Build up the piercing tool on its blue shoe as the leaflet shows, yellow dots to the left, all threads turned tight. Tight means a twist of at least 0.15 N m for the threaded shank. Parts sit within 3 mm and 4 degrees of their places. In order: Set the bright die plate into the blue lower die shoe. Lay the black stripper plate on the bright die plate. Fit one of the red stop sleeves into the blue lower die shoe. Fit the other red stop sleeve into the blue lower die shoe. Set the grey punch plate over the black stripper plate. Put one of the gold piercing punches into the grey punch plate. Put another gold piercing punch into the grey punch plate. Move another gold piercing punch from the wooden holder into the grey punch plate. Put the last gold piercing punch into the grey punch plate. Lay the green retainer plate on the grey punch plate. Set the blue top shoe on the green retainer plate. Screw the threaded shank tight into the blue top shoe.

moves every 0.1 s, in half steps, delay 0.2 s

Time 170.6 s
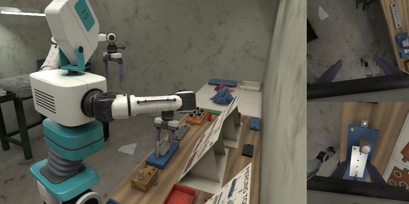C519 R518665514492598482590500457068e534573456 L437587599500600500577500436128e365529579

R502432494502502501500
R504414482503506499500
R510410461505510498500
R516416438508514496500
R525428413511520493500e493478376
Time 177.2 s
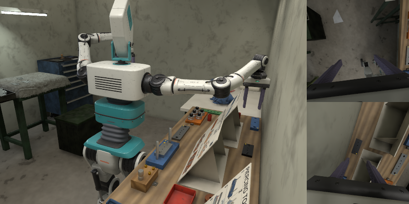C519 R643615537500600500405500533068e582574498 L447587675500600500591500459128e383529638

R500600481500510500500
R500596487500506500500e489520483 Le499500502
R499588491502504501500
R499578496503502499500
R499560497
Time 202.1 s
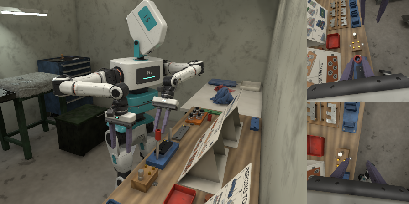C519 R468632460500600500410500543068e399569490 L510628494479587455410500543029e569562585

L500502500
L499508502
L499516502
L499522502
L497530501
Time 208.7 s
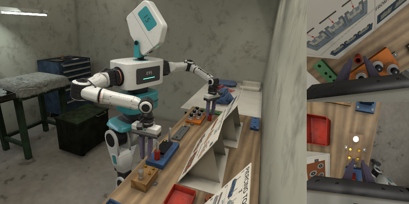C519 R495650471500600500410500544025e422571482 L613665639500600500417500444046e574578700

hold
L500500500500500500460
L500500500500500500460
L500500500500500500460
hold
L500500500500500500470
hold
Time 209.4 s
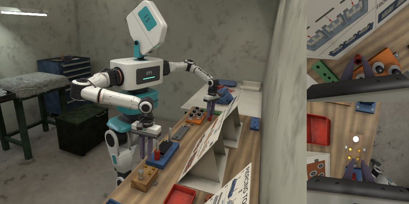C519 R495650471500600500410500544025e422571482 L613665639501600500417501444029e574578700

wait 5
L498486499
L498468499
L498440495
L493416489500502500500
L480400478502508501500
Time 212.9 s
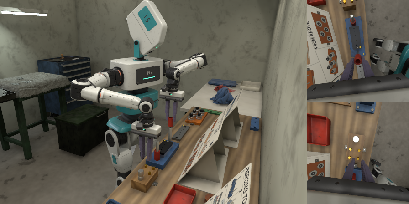C519 R495650471500600500410500543025e422570482 L528628534500600501410500543029e574552592

L500506500
L500516500498500499500
L500524500
L502530501
L500544500e500516494
L500558500e499522491
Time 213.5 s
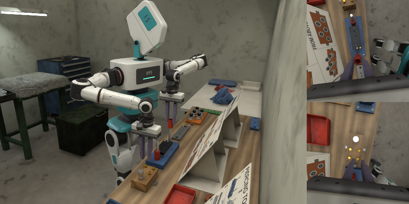C519 R495650471500600500410500544025e422570482 L528634534501600500410501543029e575555592

L500568500e503534492
L500572500e500540489
L500566500e499534491
L500554500e498526493
L500538500e498518495
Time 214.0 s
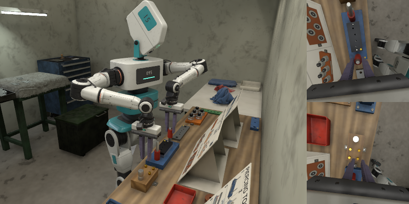C519 R495651471500600500410500544025e422570482 L528650534500600500410500543029e574564589

L500522500
L500508500
L500502500
hold
hold
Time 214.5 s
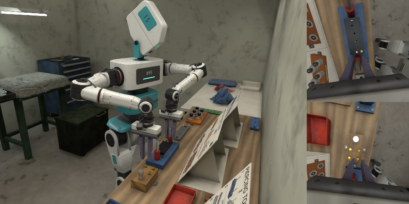C519 R495650471500600500410500544025e422570482 L528658534500600500410501543029e574567589

L500502500500500500511
hold
hold
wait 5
L500486500
L499470502
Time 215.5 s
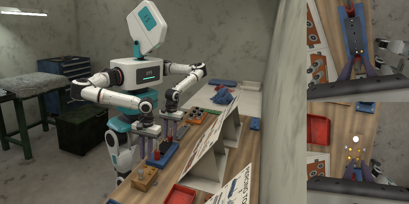C519 R495650471500600500410500544025e422571482 L528658534500600500410501543040e574567589

L502448507499500502500
L507432515499500502528
L519430535497500503500e533456546
L530442558494500504500e546458567
L544458584492500506500
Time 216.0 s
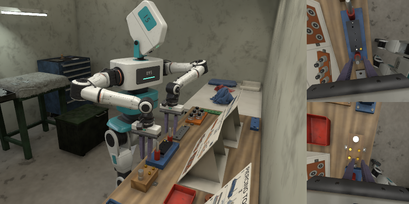C519 R495650471500600500410500544025e422570482 L529645537499600499410500543040e579559595

L554474604490500505500
L558492612487500506500
L557508614489500507500e553516659
L551528606492500506500e536532653
L544546590492500506500e517542638
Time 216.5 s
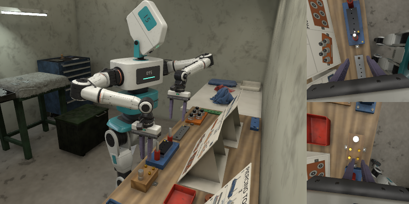C519 R495650471500600500410500544025e422570482 L542637563495599487410501543068e595557632

L532562565494500504500
L519566541
L510554520500500500500
L504536508
L501518503
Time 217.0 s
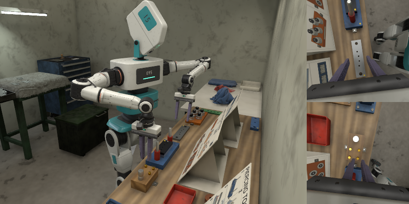C519 R495650471500600500410500544025e422570482 L551651582491598481410500543068e597568656

L500506500
hold
hold
L500508500
L500520500
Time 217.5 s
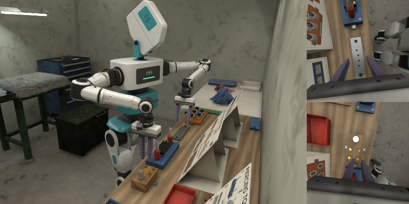C519 R495650471500600500410500544025e422570482 L551655582491598481410500543068e597569656

L502538501
L502552501
L500558500
L500556500
L500542500500500500500e502512488
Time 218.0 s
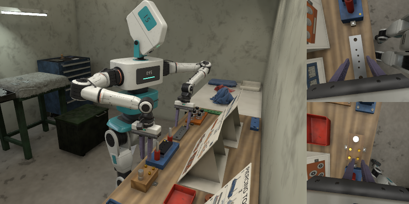C519 R495650471500600500410500544025e422570482 L551668582491598481410500543068e598575653

L500524500e501506492
L500510500
hold
hold
L500500500500500500460
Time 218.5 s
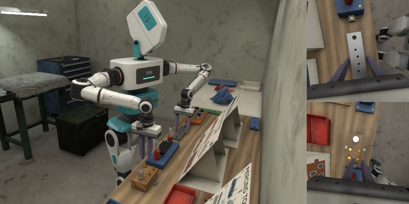C519 R495650471500600500410500544025e422570482 L551673582491598481410500543068e598577651

L500500500500500500460
L500500500500500500460
hold
L500500500500500500490
L500500500500500500490
L500500500500500500490
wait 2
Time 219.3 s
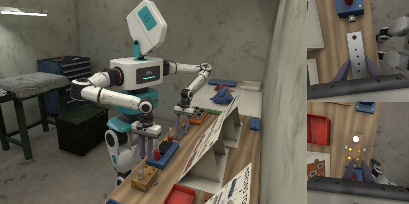C519 R495650471500600500410500544025e422570482 L551673582491598481410500543055e598578651

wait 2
L500490500
L500476500
L499452496
L496432492
L494406487
L487392476e497444490
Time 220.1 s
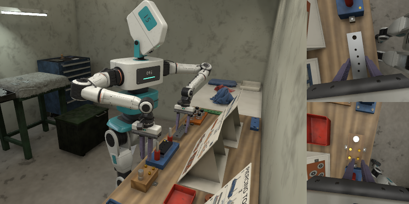C519 R495650471500600500410500544025e422570482 L551667582491598482410500543055e598574653

L481398459e496440464
L473410446
L467424431
L461440420
L453460407
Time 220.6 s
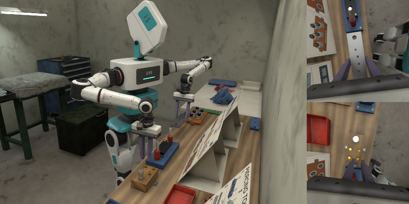C519 R495650471500600500410500544025e422571482 L546640570491598482410500543055e597560640

L447474394e465480383
L442486388e455490382
L441492385e447500387
L441494385e440506396
L444492389e436508407
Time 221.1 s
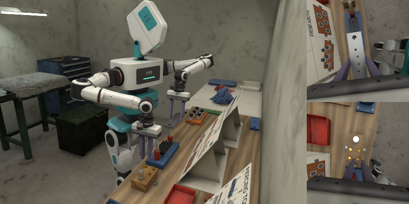C519 R495651471500600500410500544025e422570482 L533636544491598483410500543055e587556608

L452492402e438510423
L461492420e446506443
L475492446
L487490466
L497490484
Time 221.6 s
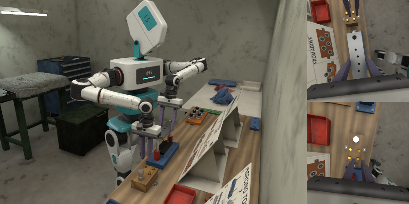C519 R495651471500600500410500544025e422571482 L519636516491598482410500544055e571559587

L501492496
hold
hold
R499508502 L500502500
R499520502 L500514500
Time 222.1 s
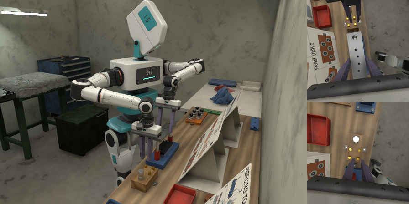C519 R495651471500600500410500544025e422570482 L519636514491598481410500543055e570560586

R500536500 L499524502497500501500
R500546500 L499530502
R499540502 L500540500
R499526502 L500548500e496524492
R500512500 L500538500e498518495
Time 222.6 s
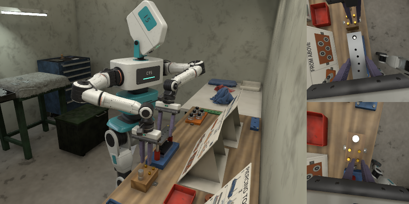C519 R495660471500600500410499543025e423574482 L519645514491598481410500543055e570565585

L499522502e499510497
L499506502e499506497
L499496502500500500500e500498500
Le498498499
hold
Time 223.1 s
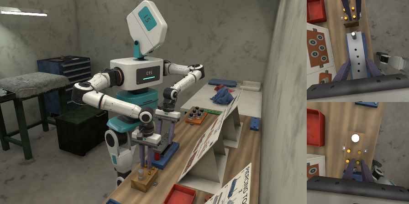C519 R495661471500600500410500544025e424574482 L519653514491598480410500543055e570568585

R500500500500500500475 L499502502500500500512
hold
hold
hold
L502502501
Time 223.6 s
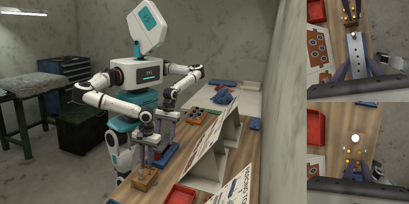C519 R495662471500600500410500544014e424574482 L518653514490598480410500543067e570568585

hold
hold
hold
R500488500 L500486500
R500472500 L501470503
R500448500 L507454511500498500500
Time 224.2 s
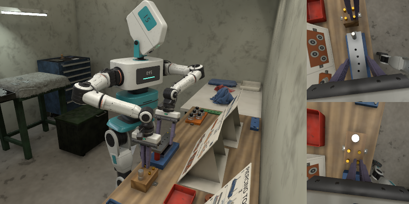C519 R495661471500600500410500543012e423574482 L519653514491598481410500543067e570568585

R501428503e490470503 L516446521500494500500e518462521
R503414510e492464504 L535448544500488500500e538458543
R505408521 L553456570500480500500e554462564
R514412539 L568470590502476501500e563466584
R521424559 L578482602502472501500e564474599
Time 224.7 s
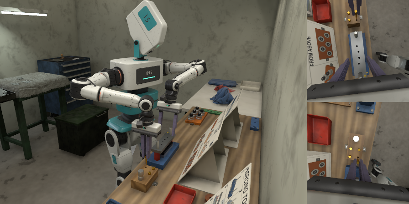C519 R496643473501600500410500544012e421567483 L524640522492598479407500537067e578559595

R533444580 L582494610502470501500e559484608
R544460596 L582500610502472501500e552490616
R556478605 L580502609502472501500
R564494606 L581502612503470499500
R569506603 L581502612503470499500
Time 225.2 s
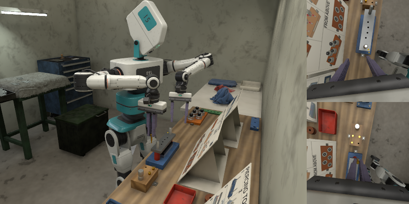C519 R504627493500600499410500544012e432559482 L545636551497597478401500511067e594554627

R569516597e594488510 L581502612503470499500
R560528581 L581502612504468501500
R546534561 L581502612504468501500e475534653
R528532535 L578502613503470499500
R512526513 L578500613503470499500
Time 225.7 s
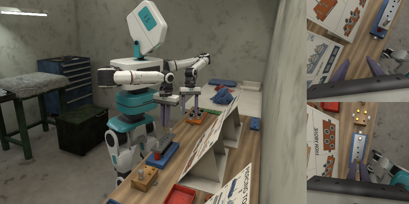C519 R522632521499600500410499543012e457558486 L569636585504598478402499479067e593562670

R503514503 L578502613503470499500
L580502614503468499500
R500500500 L580502616504468499500e413566590
L580502616504470499500e416562570
L580502614503470499500
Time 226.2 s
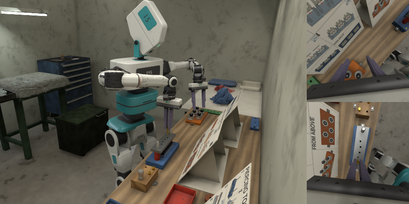C519 R524635523500600500410500544012e459559486 L587636614509598480411499454067e570580703

L580502616503468499500
L579502618503468499500e444530527
L579504618504468499500e460522517
L580508616504468499500e470514513
L578516615503468499500e478506509
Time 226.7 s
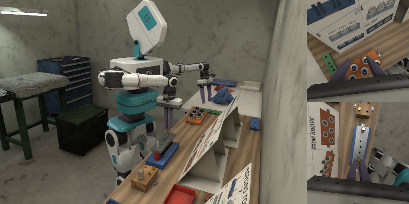C519 R524635523500600500410500544012e459559486 L608636645514598484428499430067e552590713

L572530607503470499500e485504505
L565544598503474499500e493502502
L550556573503480499500e496504501
L533564550503488499500
L518554528503494499500
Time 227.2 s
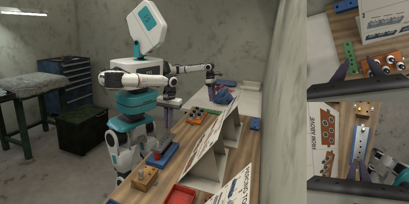C519 R524635523500600500410500544012e459559486 L627646675517598489450499413067e549592714

L506536513
L502518505501498498500
hold
L500502500
hold
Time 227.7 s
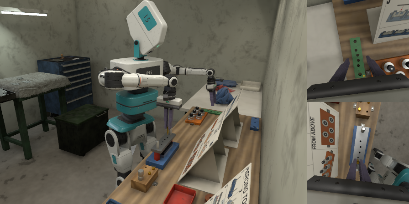C519 R524635523500600500410500543012e459559486 L630655678518598490453500412067e548592715

R500502500 L500500500
R500508500
R498518499
R498526499
R500532500
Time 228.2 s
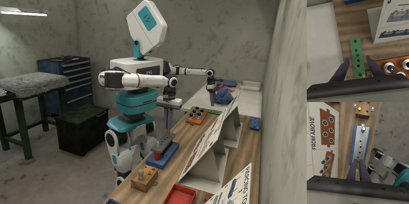C519 R524637523500600500410500543012e459560486 L630655678518598490453500412067e548592715

R500540500
R500544500
R500536500
R500524500
R500512500
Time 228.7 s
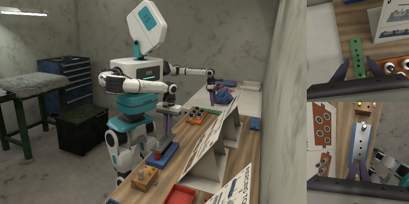C519 R524647523500600500410500544012e460566485 L630655678518598490453500412067e548592715

hold
hold
R500502500500502500513
hold
hold
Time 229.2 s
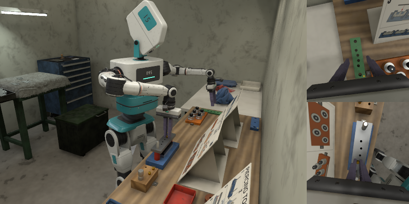C519 R524649523500600500410500544012e460566485 L630655678518598490453500412067e548592715

hold
hold
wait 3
R500486500
R501474498
R496462488
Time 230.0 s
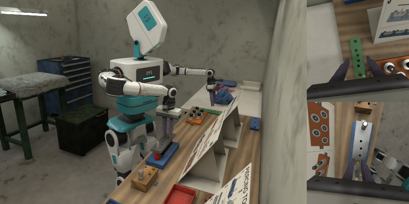C519 R524648523500600500410500544025e460566485 L630655678518598490453500412067e548592715

R490456473
R478460448
R470466419e436488488
R462478397e429494490
R456490385e431502492
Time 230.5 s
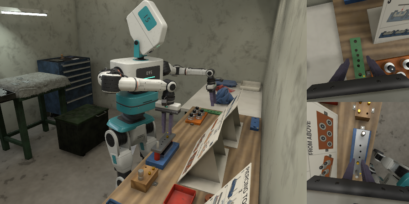C519 R521639514500600500410500544025e450562483 L630655678518598490453500412067e548592715

R455500382e432510495
R456510385e446512498
R460528392
R464544404
R473560427
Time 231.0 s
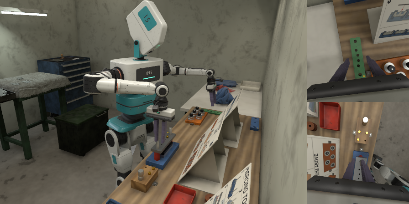C519 R509638482500600501410500544025e434565481 L630655678518598490453500412067e548592715

R483572452
R490572473
R497564490
R501548498
R500532500498500499476
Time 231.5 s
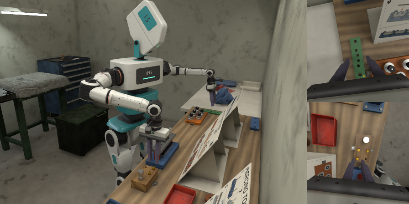C519 R504656467500600501410499544025e432573481 L630655678518598490453500412067e548592715

R500514500
R499504502
hold
hold
hold
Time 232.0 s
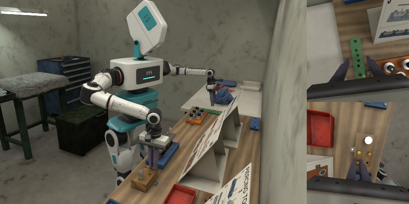C519 R504661467500600500410500544012e433574481 L630655678518598490453500412067e548592715

R500488500
R500470500
R500446500e493472502
R501426503
R506414513
R512410526
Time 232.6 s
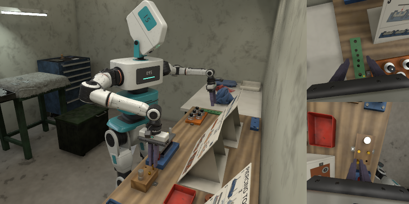C519 R504653467500600500410500544012e431569481 L630655678518598490453500412067e548593715

R523420549
R533436569
R541456593
R543474611e544476503
R539490622e549476505
